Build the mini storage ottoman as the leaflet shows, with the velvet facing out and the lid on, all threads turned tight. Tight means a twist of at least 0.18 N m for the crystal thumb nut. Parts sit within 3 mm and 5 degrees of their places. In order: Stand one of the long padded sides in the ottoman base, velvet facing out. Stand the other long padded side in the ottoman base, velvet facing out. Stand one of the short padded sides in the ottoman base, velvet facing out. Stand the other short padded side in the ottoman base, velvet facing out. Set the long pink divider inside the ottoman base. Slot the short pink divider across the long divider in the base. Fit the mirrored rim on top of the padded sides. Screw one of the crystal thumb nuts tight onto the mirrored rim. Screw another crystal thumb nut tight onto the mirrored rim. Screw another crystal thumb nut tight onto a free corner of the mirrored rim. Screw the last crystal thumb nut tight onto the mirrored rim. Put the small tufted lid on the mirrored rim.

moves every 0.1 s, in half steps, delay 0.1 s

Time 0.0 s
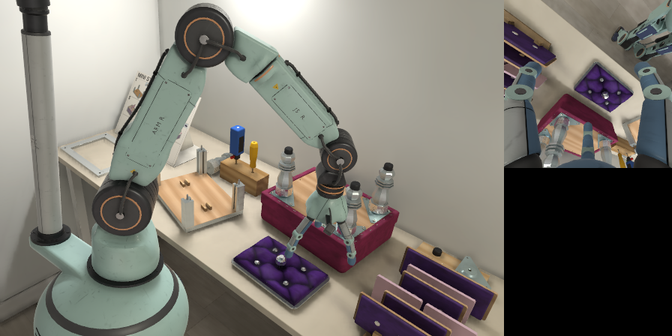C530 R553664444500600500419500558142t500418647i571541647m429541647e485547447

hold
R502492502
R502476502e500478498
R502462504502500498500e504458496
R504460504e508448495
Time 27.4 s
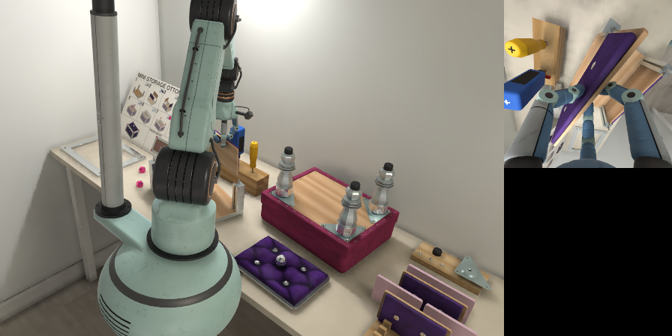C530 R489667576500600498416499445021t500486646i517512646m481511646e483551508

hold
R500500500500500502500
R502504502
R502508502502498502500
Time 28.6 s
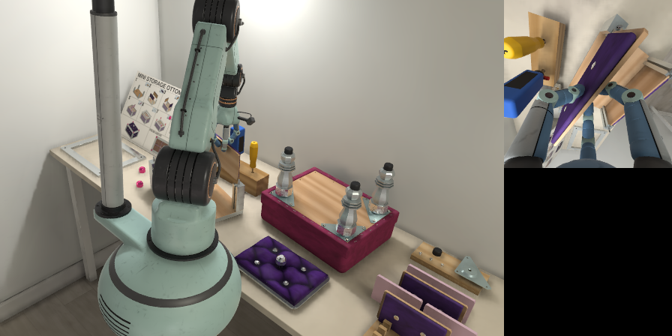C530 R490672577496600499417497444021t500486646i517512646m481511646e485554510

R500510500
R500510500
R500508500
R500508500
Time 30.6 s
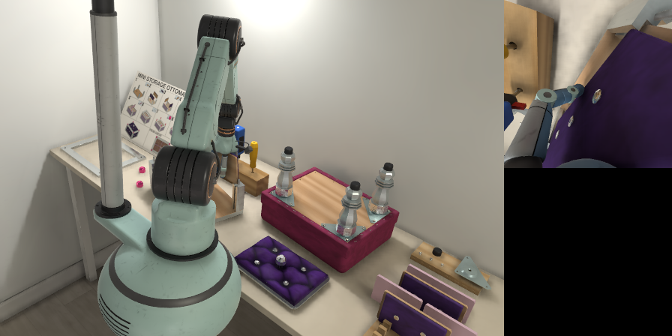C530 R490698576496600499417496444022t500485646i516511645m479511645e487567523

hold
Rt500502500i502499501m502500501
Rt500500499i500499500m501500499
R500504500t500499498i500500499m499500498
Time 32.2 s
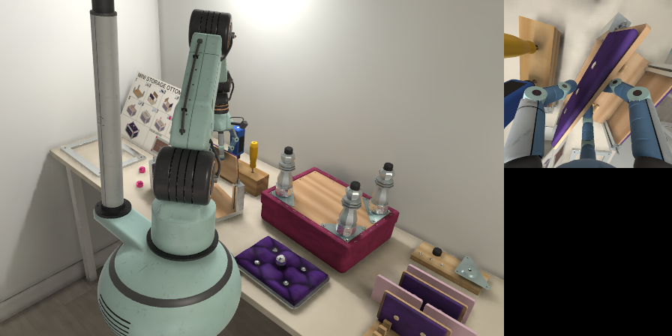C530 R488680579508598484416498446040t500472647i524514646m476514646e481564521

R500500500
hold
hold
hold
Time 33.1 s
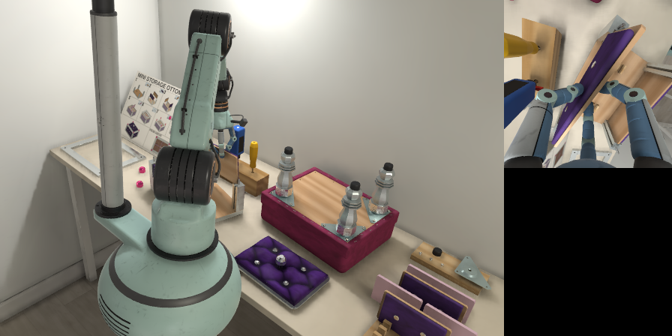C530 R488680579509598484416499446025t500485648i520513647m481513647e480564521

Rt500511497i494493499m507492498
Rt500514495i495492498m506491497
Rt500516492i495491497m504490496
Rt500517490i496490496m502489495
hold
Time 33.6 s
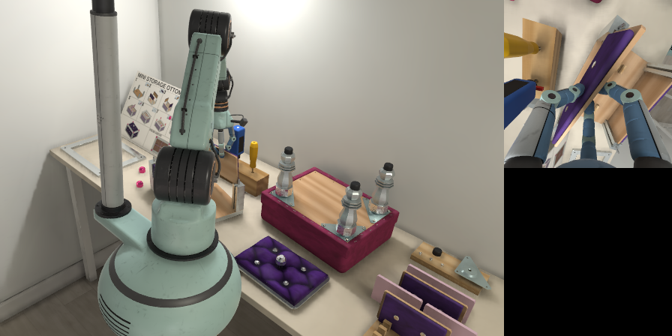C530 R488680579509598484416499446020t500486648i517512648m483512647e480564521

hold
hold
R500496500
R500492500502500502500
R502486498504500502500
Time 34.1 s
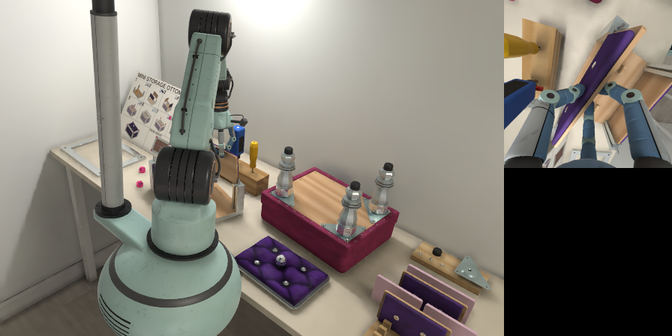C530 R488679579508598484416498446021t500486647i517512647m483512646e481564520

R502482496506500503500
R502478496508500505500
R503476494507500507500
R503476494509500507500
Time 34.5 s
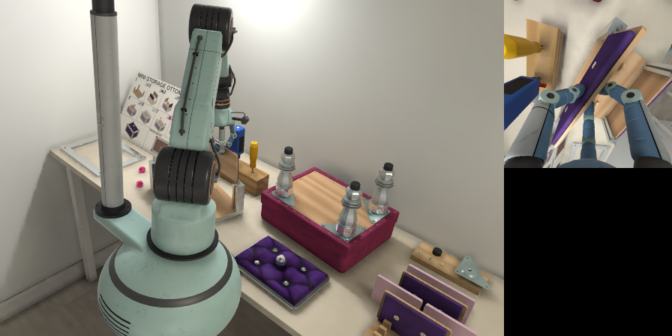C530 R489675578505599489416499446021t500486647i517512647m483512646e482559516

R505478492510500505500
R505480492510500505500
R503482494510498505500
R502486496506500505500
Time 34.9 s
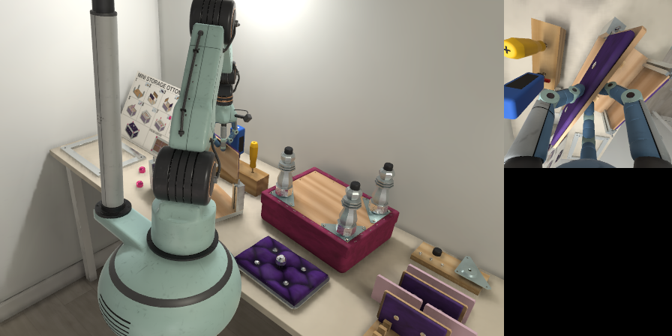C530 R490670577502600497416500445021t500486647i517512647m483512646e483554511

R502492496504500504500
R500496498
hold
hold
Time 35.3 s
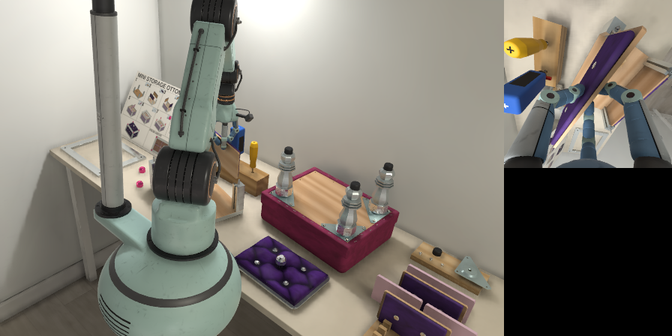C530 R490669577500600498416499445021t500486647i517512647m483512646e484553509

hold
R500502500500500498500
R500506500
R500510500502498496500
R500510500
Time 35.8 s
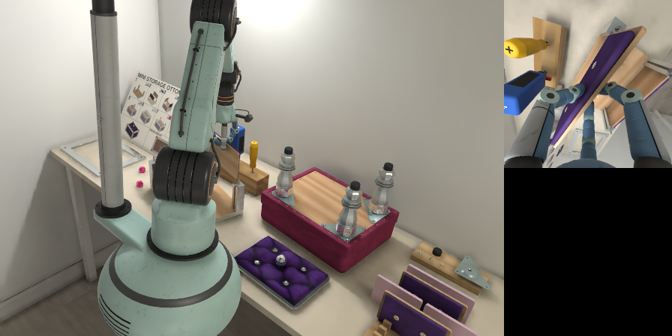C530 R490671577502600499417501445021t500486647i517512647m483512646e483553510

R500510500500500500500
R500510500
R500510500
R500512500
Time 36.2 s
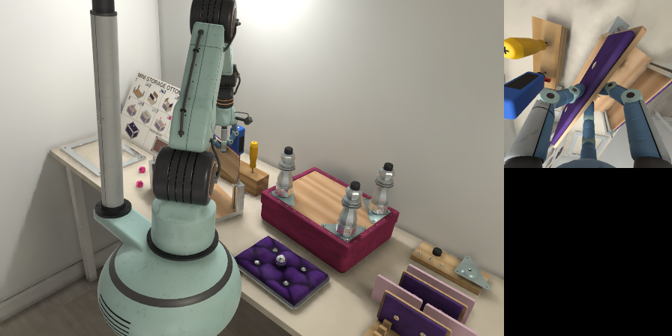C530 R490673577502600499417501445021t500486647i517512647m483512646e483554511

R500512500
R500510500
R500510500
R500510500
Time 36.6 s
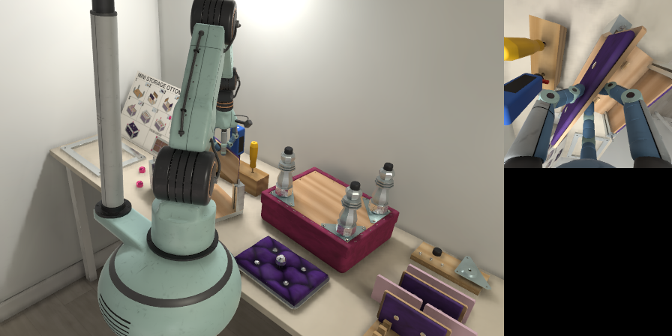C530 R490676577502600499417501445021t500486647i517512647m483512646e483555512

R500508500
hold
hold
hold
R498520500
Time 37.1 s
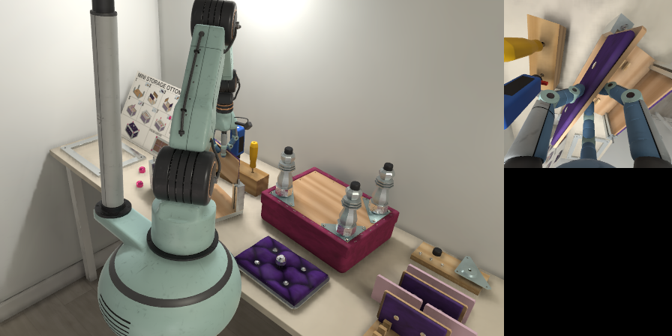C530 R490677577502600499417501445021t500486647i517512647m483512646e483556513

R498544500
R500558500
R500562500
R500560500
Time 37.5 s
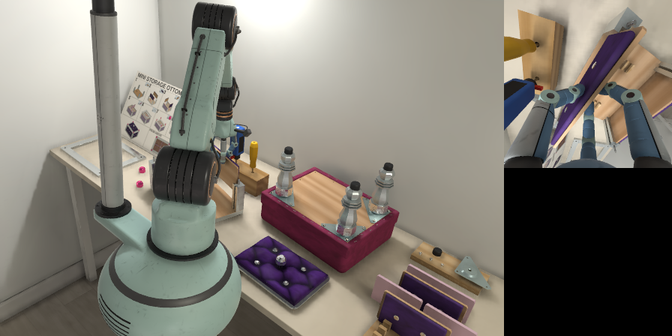C530 R490687577502600499417501445021t500486647i517512647m483512646e484562519

R500554500
R500538500
R500524500
R500512498
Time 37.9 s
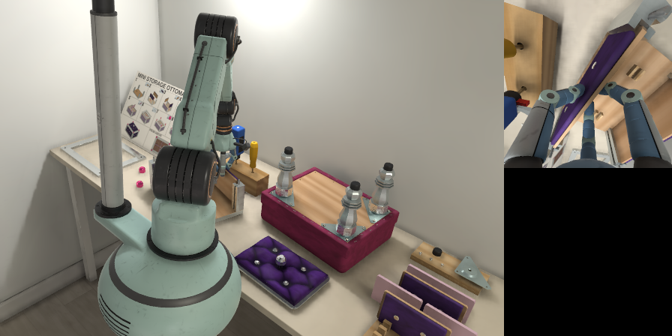C530 R490697577502600499417501445021t500486647i517512647m483512646e484567523

hold
R500500500
hold
Rt500501500i501499500m499499501
Rm500499500
R500498500t500499500i501500500m499500500
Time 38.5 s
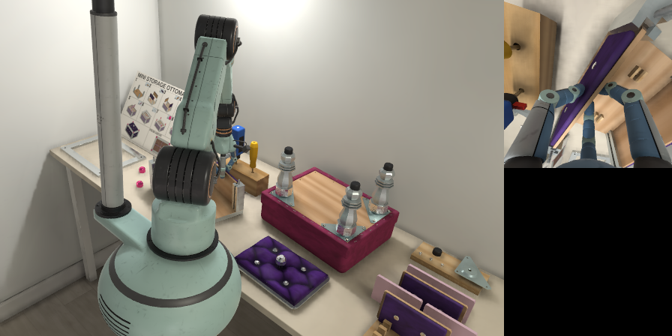C530 R490698577502600499417501445023t500485648i517513647m483513647e484567523

Rt500498500i502501500m497501500
R500494500t500496499i504502500m495502500
R500476500t500485498i511504499m488505499
R500456498t500487499i509503500m491503500
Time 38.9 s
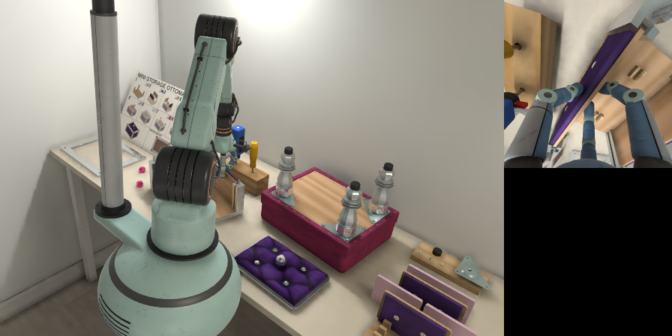C530 R490696577502600499417501445033t500479647i522515647m477515646e484566522

R505438486500506500500t500493499i505501499m497500500
R512432475500512500500i499498500m502498501
R520444458500520500500m503498500
R527462442500526500500i498498500
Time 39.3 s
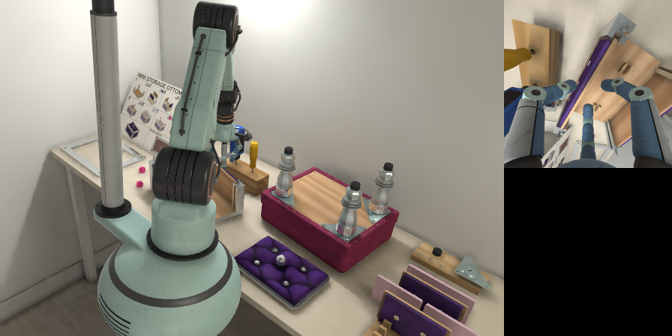C530 R492683571502600500412502452042t500472646i526515647m475515647e485556513

R536472427500534500500
R541474415500540500500
R546476408500544500500
R548480408500544500500
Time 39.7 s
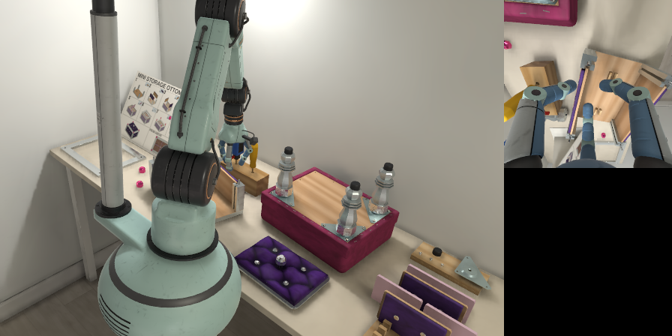C530 R501677554502600500402502479041t500472646i525514647m475514646e489546500

R550484408498544500500
R550486410498544500500
R552490412500544500500
R554496412500546500500
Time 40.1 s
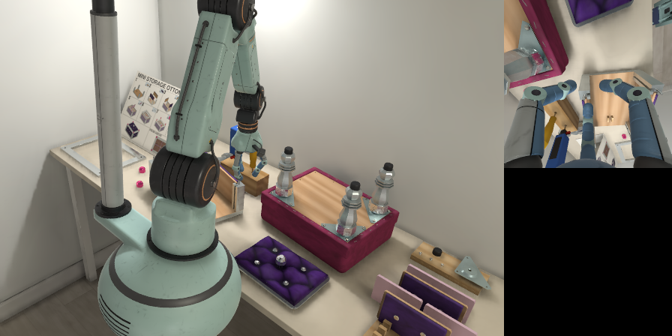C530 R512674534501600500401501513041t500472646i525514647m475514646e492539487

R556500410498546500500
R558504415498544500500
R559508417498544500500
R563508417500546498500
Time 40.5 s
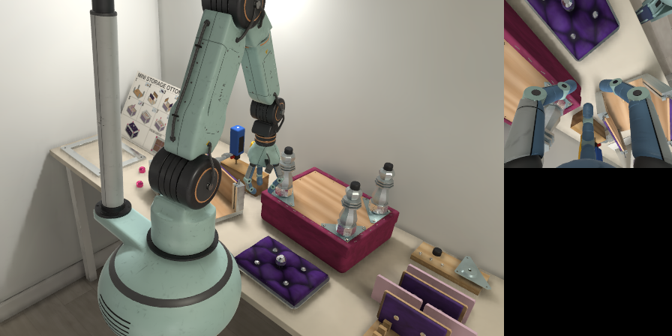C530 R524674514500600500412500547041t500472646i525514647m475514646e497537478

R563508417500546498500
R563508419498544500500
R565508421498544500500
R569508424498546498500
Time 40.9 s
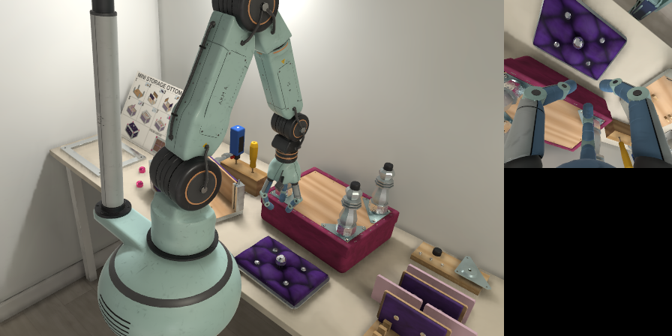C530 R538676496500600500433500574041t500472646i525514647m475514646e503537471

R571510424498546498500
R573510424500546500500
R573508426500544500500
R574508428498544498500
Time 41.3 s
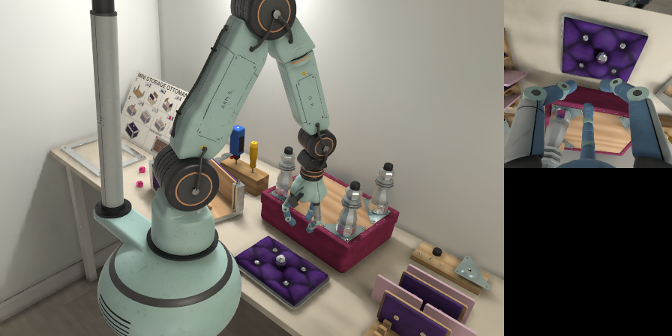C530 R554678479500600501463499593041t500472646i525514647m475514646e512539466

R577508426498546498500
R576508428498544500500
R580510429498546500500
R580510433498544500500
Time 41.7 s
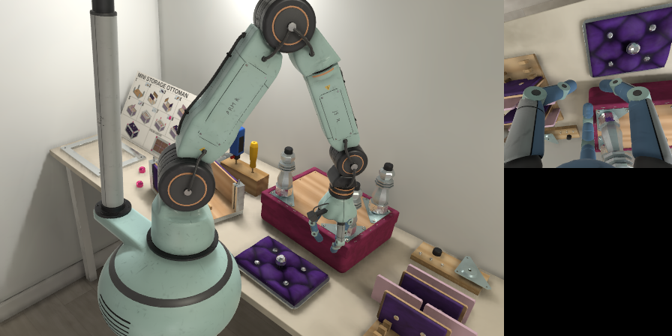C530 R570680463500600500497500600041t500472646i525514647m475514646e523543459

R582508433500546500500
R582508437500544498500
R584508437498544498500
R584508437498546500500
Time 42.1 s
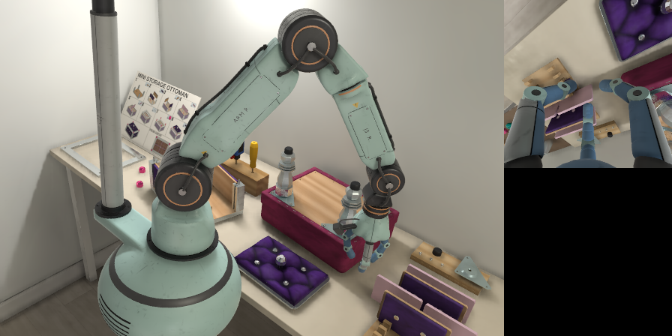C530 R588681448500600500531500595041t500472646i525514647m475514646e534550452

R586508437498546500500
R583508441500542498500
R573508450500538498500
R564508457498532498500
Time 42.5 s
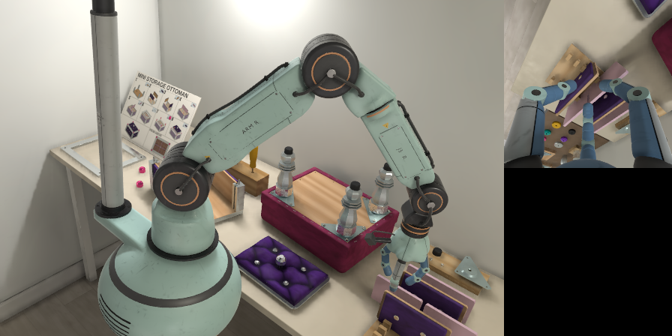C530 R606683435500600501560500580041t500472646i525514647m475514646e544560445

R547514470498522498500
R528518480500514500500
R513512491500508500500
hold
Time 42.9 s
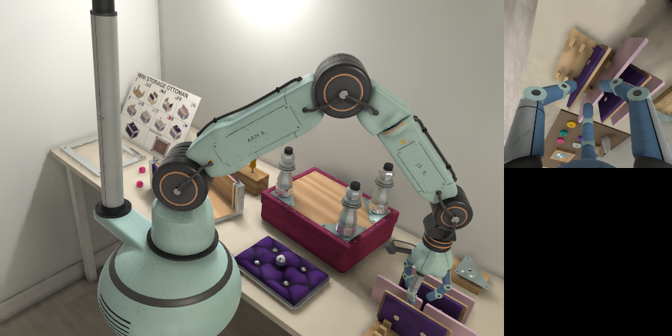C530 R613686430499600500570500572041t500472646i525514647m475514646e549566442

hold
hold
R502516500
R502536498
